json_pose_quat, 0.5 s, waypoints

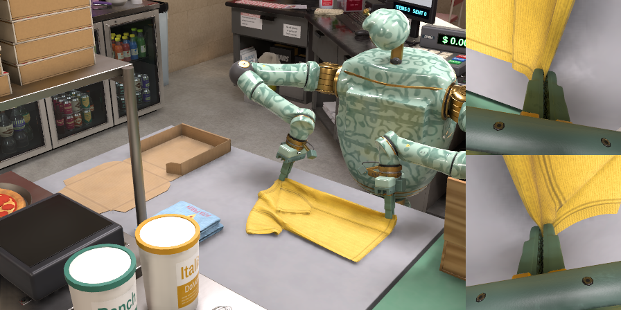R 365 -248 894, 18 -22 -96, 98 -8 20, 3. L 394 144 895, 21 18 -96, -98 7 -20, 3. Base. Camera 1872 635 1810, -73 -53 -43, -58 81 -1
{"right": {"position": [0.365, -0.248, 0.894], "rotation": [0.144, 0.735, 0.663, -0.005], "gripper": 0.003}, "left": {"position": [0.394, 0.144, 0.895], "rotation": [0.139, -0.682, 0.718, -0.004], "gripper": 0.003}, "base": [0.000, 0.000, 0.000]}

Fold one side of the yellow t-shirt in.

{"right": {"position": [0.333, -0.245, 0.871], "rotation": [0.117, 0.733, 0.669, -0.038], "gripper": 0.002}, "left": {"position": [0.362, 0.146, 0.872], "rotation": [0.114, -0.679, 0.725, 0.037], "gripper": 0.001}}
